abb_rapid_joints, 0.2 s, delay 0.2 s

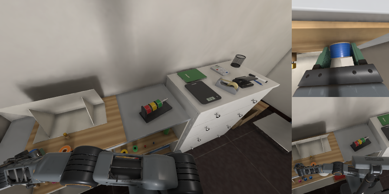R joints -72 68 47 -46 46 78, 371 638 31, 62 24 -74, -36 93 0, 56. Torso joints 488. Base. Camera 18 143 658, 67 -21 -71, -30 -95 0
MoveAbsJ [-71.9,67.5,47.2,-46.1,45.8,78.1], vmax, fine, tool0;
g_MoveTo 56.4;
Set_torso [487.9];
Set_base [0.0,0.0,0.0];

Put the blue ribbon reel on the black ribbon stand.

MoveAbsJ [-71.1,62.0,54.8,-46.7,43.6,79.6], vmax, fine, tool0;
g_MoveTo 51.5;
